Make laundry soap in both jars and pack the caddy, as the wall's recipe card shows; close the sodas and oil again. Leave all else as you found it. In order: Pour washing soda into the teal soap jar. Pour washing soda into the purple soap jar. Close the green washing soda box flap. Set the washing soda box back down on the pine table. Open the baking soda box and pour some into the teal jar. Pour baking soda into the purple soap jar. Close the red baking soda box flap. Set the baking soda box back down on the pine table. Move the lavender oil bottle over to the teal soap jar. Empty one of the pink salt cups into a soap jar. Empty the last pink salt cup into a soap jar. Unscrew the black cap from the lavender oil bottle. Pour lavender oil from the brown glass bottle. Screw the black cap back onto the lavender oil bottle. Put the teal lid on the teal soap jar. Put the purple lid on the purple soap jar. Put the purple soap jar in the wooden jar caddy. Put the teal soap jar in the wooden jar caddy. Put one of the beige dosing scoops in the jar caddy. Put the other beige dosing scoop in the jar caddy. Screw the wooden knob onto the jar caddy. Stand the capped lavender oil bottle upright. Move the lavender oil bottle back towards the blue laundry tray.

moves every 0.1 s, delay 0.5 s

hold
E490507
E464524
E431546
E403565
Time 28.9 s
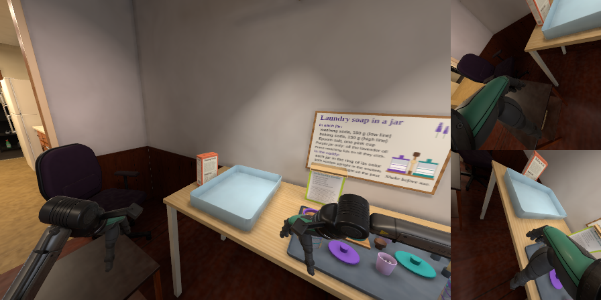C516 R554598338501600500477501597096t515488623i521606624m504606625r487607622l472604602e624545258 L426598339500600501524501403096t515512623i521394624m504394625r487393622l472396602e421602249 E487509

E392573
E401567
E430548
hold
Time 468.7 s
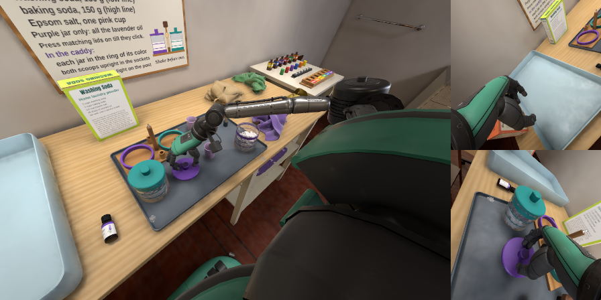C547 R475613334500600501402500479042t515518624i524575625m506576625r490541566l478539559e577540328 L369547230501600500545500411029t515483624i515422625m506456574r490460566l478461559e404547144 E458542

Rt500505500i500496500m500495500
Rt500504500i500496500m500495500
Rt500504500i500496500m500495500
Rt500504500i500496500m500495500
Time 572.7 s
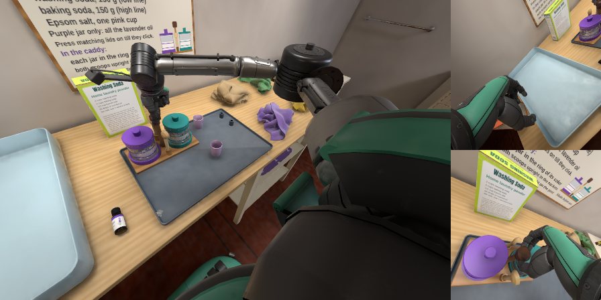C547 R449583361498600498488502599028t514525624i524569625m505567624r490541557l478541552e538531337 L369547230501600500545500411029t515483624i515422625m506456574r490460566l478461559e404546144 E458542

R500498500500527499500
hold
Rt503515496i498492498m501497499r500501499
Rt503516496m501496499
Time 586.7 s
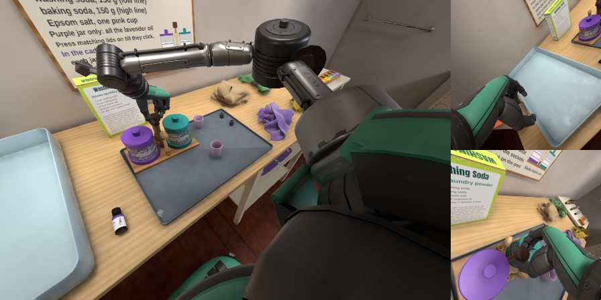C547 R449583360499600499543501590028t514524624i524568625m507566625r490543556l478542551e523522334 L369548230501600500545500411029t515483624i515422625m506456574r490460566l478461559e404547144 E458542

hold
R501499502
Rt501511498i499494499m500498500
R501499501500498500500t501503500i500499500m500499500
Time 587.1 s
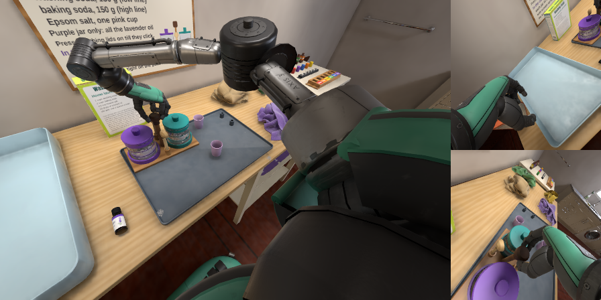C547 R449583360499600501577500564027t516524624i523569625m506565624r490543556l478542551e512523330 L369547230501600500545500411029t515483624i515422625m506456574r490460566l478461559e404546144 E458542

R501499502500490500500t500499500i500501500m500501500
R501499502500471500500t500499500i500501500m500502500e523491508
R501499502500454500500t500499500i500502500m501502500
R501500500500447500500t500499500i500503500m501503500e546491512
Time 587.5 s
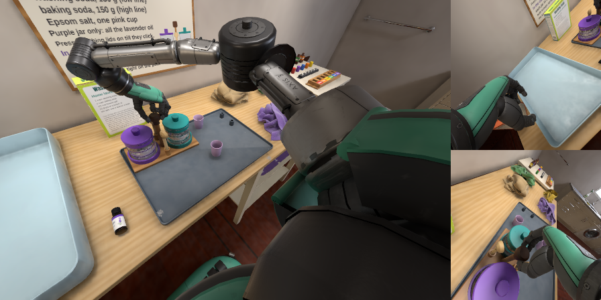C547 R449583360500600500577500564028t516524624i523569625m505565624r490543556l478542551e512523330 L369547230501600500545500411029t515483624i515422625m506456574r490460566l478461559e404546144 E458542

R501500500500446500500t500495499i500506500m500508500r500499502l500499501
R501500500500445500500t499495500r500497503l501497503e549498507
R500500500500445500500t499497500m500506501r500498506l501498505
R500500499499445500500t499500500r500499504
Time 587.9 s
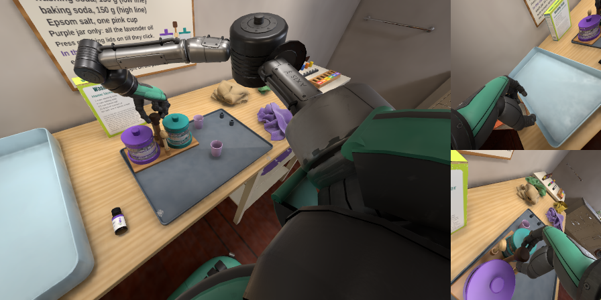C547 R449583361500600500546500589032t516521625i523570625m506567625r490543556l478542551e521520333 L369548230501600500545500411029t515483624i515422625m506456574r490460566l478461559e404547144 E458542

R501500500499447500500l500500502e537509500
R501499501500452501500r500500502l500500503
R500499501500456501500
R499500501499458501500r500500502l500500503e507507500
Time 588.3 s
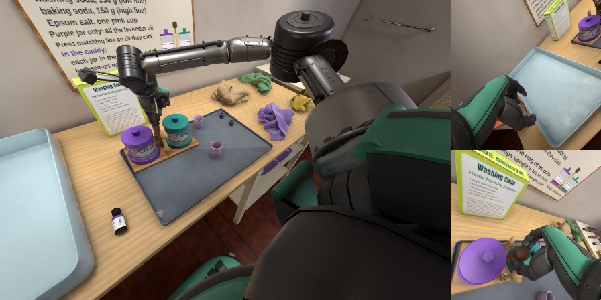C547 R448583360500600500467500594044t516516624i523576625m506575625r490540559l479539554e541519336 L369548230501600500545500411029t515483624i515422625m506456574r490460566l478461559e404547144 E458542

R499500501499459501500r500500502
R500499501499460501500r500500502
R500499500500457501500r500500502l501500501e483526504
R500500500500452501500
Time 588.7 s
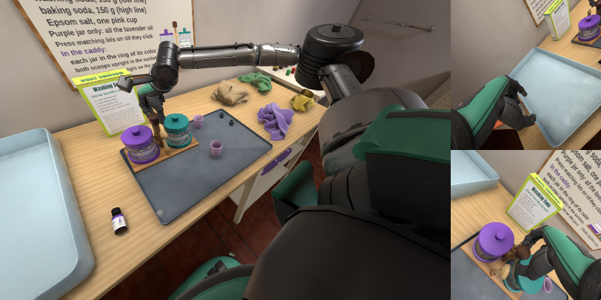C547 R449583360501600500412501548044t515517624i523576625m506576625r490540563l478539557e553523336 L369547230501600500545500411029t515483624i515422625m506456574r490460566l478461559e404547144 E458542

R501501500500449500500
R500500500500447500500
R499500500500447500500
R499500500500448500500
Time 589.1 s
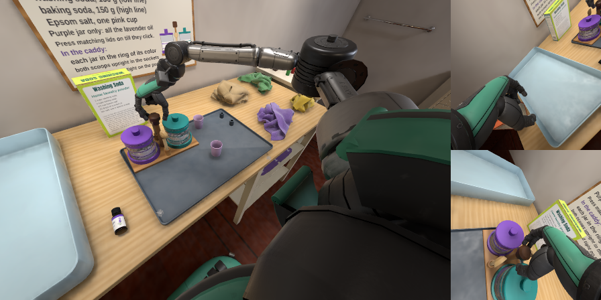C547 R448583361500600500401500488044t515517624i523576625m506576625r490540565l478539559e550530337 L369547230501600500545500411029t515483624i515422625m506456574r490460566l478461559e404547144 E458542

R500500499500461500500e444493484
R500499499501481499500
hold
hold
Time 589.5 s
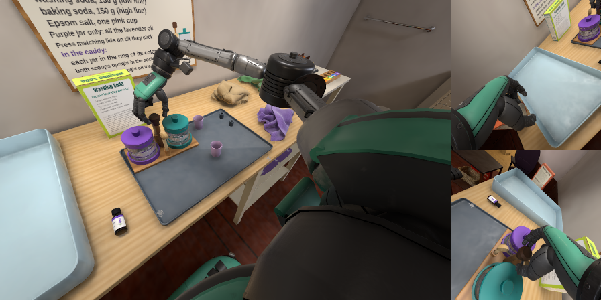C547 R449583361499600500437500422044t515517624i523576625m506576626r490540566l479539560e529535336 L369548230501600500545500411029t515483624i515422625m506456574r490460566l478461559e404547144 E458542

hold
R500499500500500500500
hold
Rt500503500i500497500m500497500
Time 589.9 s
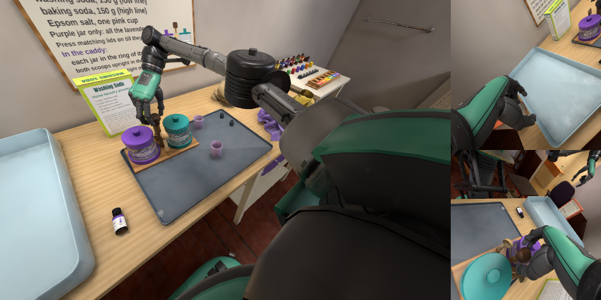C547 R449583361500600500469500405044t515517624i523576625m506576626r490540566l479539560e514534332 L369548230501600500545500411029t515483624i515422625m506456574r490460566l478461559e404547144 E458542

Rt500508500i500492500m500495500
Rt500504500i500495500m500495500
Rt500504500i500495500m500495500
R500500500t500503500i500496500m500495500
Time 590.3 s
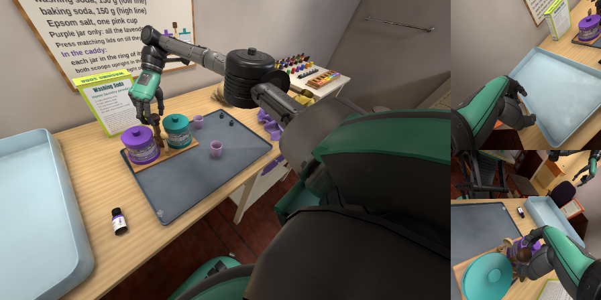C547 R449583361500600500469500405044t515517624i523576625m506576626r490540566l479539560e514533332 L369548230501600500545500411029t515483624i515422625m506456574r490460566l478461559e404547144 E458542

Rm500500499
Rt500499500i500499500m500498499
Rt500506499i500498499m500495498r500500499l500500499
Rt501511498i499495499m500492498r500500497l500500497
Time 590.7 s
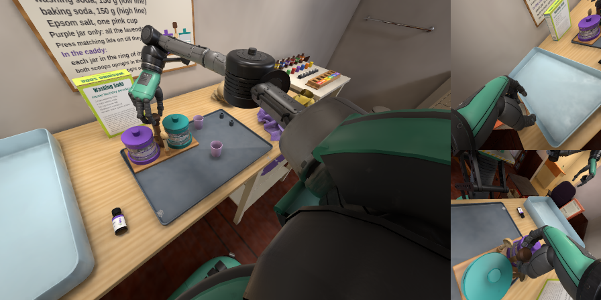C547 R449583361500600500469500405033t515523624i523570625m506571626r490540566l479539560e514533332 L369548230501600500545500411029t515483624i515422625m506456574r490460566l478461559e404547144 E458542

Rl501500497
R500500501500503500500t500511498i499494499m500492498r500500497
R500500501500520500500r500500497l501501497
R500500501500539500500t500511497
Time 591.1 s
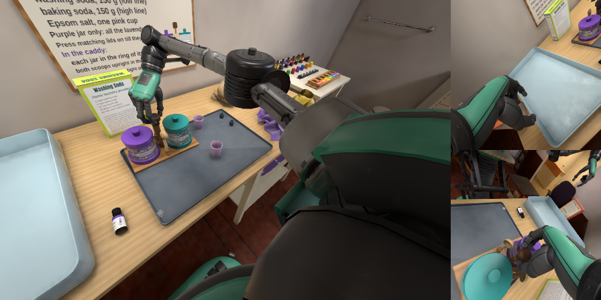C547 R449583361500600500469500405030t515524624i524568625m506570625r490540566l479539560e514534332 L369548230501600500545500411029t515483624i515422625m506456574r490460566l478461559e404547144 E458542

R501500501500548500500t500513496i499493498m499491497r500500497l500500498
R501500501500547500500t501514496i499492498m499490497r500500497l500500498e557496507
R501500501500536501500t501515496m500489497l500500498
R501500501500524501500r500501498l500501498
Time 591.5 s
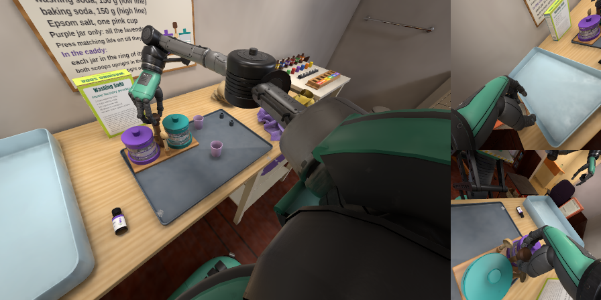C547 R448583361500600500458500409028t516525624i524567625m506570625r490540562l479539556e519534334 L369548230501600500545500411029t515483624i515422625m506456574r490460566l478461559e404547144 E458542

R501500501500518500500
R501500501500517500500
R501500502500517500500t504515496m499488496r499501499l500501499
R501500502500517500500
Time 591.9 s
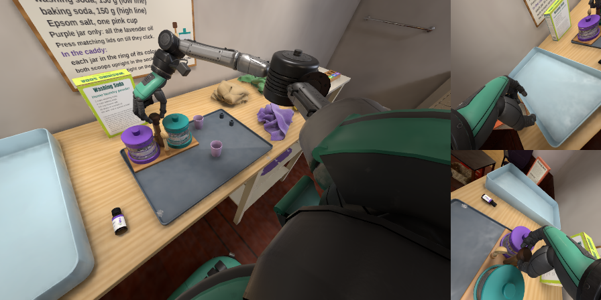C547 R448583360500600500412500452027t515526624i524566625m506570626r491540558l479540553e541533337 L369548230501600500545500411029t515483624i515422625m506456574r490460566l478461559e404547144 E458542

R502500502500516500500e511493499
R500500500500495500500r500502499
R500500501
hold
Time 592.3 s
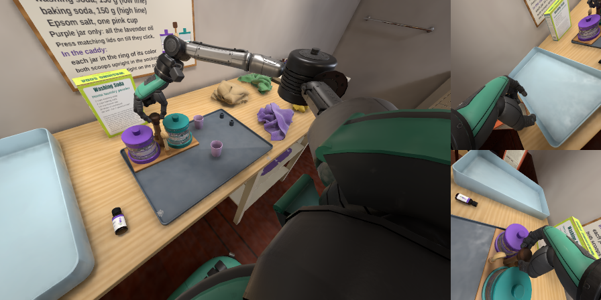C547 R448583360500600500403500475027t513526624i524566625m507570626r490541557l479541552e548532337 L369548230501600500545500411029t515483624i515422625m506456574r490460566l478461559e404547144 E458542

hold
hold
hold
hold
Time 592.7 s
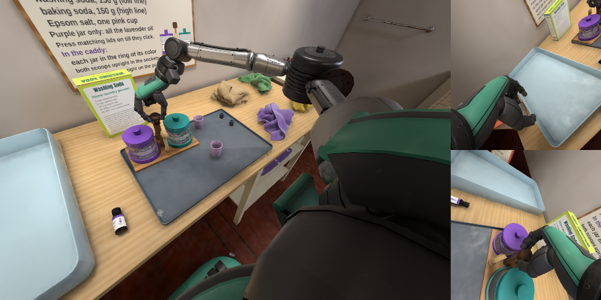C547 R448583360500600500403500477026t516526624i524565625m506569626r490543556l478542551e548531337 L369548230501600500545500411029t515483624i515422625m506456574r490460566l478461559e404547144 E458542

R500500500500498500500t501508498i499498499m500495498
R500500500500493500500t499500500i500499500m500499500
R500500501500476500500t500499500i500501500m500501500
R500500503500457500500t500499500i500502500m500502500
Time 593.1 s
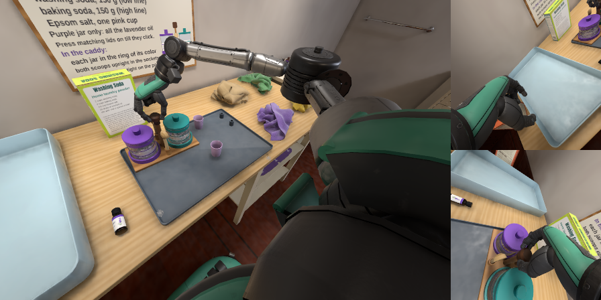C547 R448583360500600500403500477026t516526624i524565625m506569626r490543556l478542551e548531337 L369548230501600500545500411029t515483624i515422625m506456574r490460566l478461559e404547144 E458542

R499500503500449500500t500498500i500502500m500502500
R499500502500451500500t499498500i500502500m500502500
R499500500500468500500t499493500i500508500m500505500r500498504l500499501
R500499499500487500500t498493500i500509500r500499503l501498505
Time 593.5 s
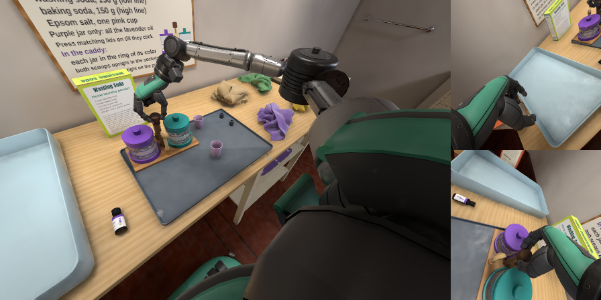C547 R448583361500600500408500461029t517524624i524566625m506570626r490543556l478542551e544533337 L369548230501600500545500411029t515483624i515422625m506456574r490460566l478461559e404547144 E458542

Rt499496500i500506500r500498507l500499504
Rt499500500r500499504l500499503
Rr500500503l500500502
Rr500500502
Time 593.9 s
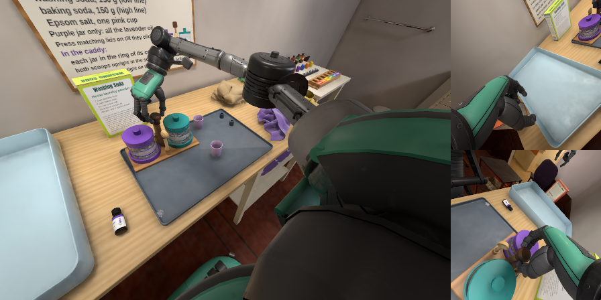C547 R448583361499600500450500414037t516520624i524571625m506574626r490543557l478541551e522535334 L369548230501600500545500411029t515483624i515422625m506456574r490460566l478461559e405547144 E458542

Rr500500502l500500502
Rt500505500i500495500m500494500r500499503l501499503
hold
Ri500495500m500494500
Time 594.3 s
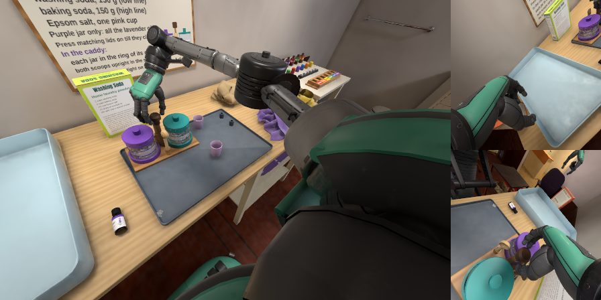C547 R448583361499600500452500412045t515517624i524577625m506576626r490541563l478540556e521535334 L369548230501600500545500411029t515483624i515422625m506456574r490460566l478461559e404547144 E458542

Rt500504500i500495500m500494500
Ri500495500m500494500
Rt500499500i500495500m500499499
Ri500495500
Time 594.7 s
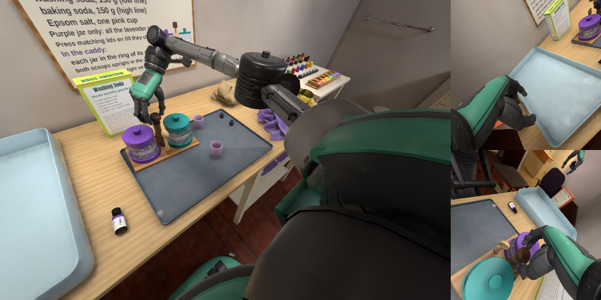C547 R448583361500600500452500412037t515520624i524573625m506572626r490540566l479539559e521535334 L369548230501600500545500411029t515483624i515422625m506456574r490460566l478461559e404547144 E458542

Rt500501500i500499500m500498499
Rt501514497i499494498m500492498r500500499l500501499
Rt502523494i498490497m500488496r500500497l500500497
R501500501500507500500t502524493i498489496m499488495l501500497
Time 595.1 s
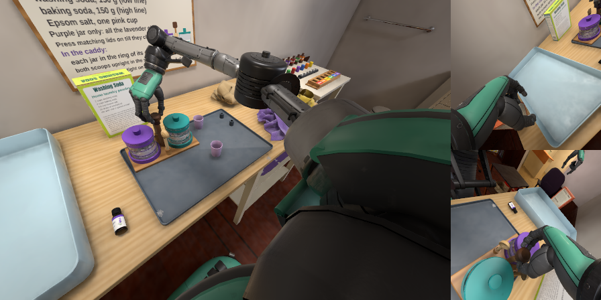C547 R448583361500600500452500412031t515522625i524568626m506568626r490540566l479539559e521535334 L369548230501600500545500411029t515483624i515422625m506456574r490460566l478461559e404547144 E458542

R500501501500519500500t502523494i498489497m499487496r500500497l501500497e525498507
R500502500500527500500t503524493i498488496m499486495r500500497l501501497
R500502501500531500500t505527492i498487496m500485495r500500497
R500503501499531500500t508530490i498486495m500483493r500500497l500500498
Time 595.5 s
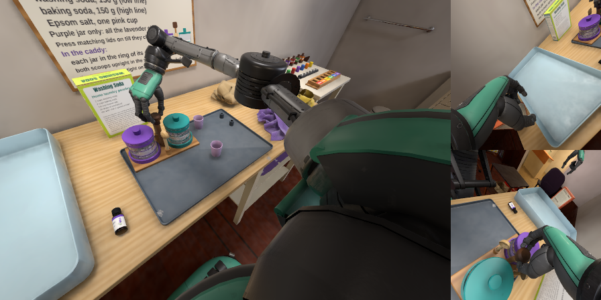C547 R448583361500600500452500412028t515523624i524566625m506567625r490540565l479539558e521535334 L369548230501600500545500411029t515483624i515422625m506456574r490460566l478461559e404547144 E458542

R500504502500531500500t510532489i497486495r500500497l500500498
R500504502500525500500t511532489m499482492
Rt515532489i496487496r500501498l500501498e512496500
hold
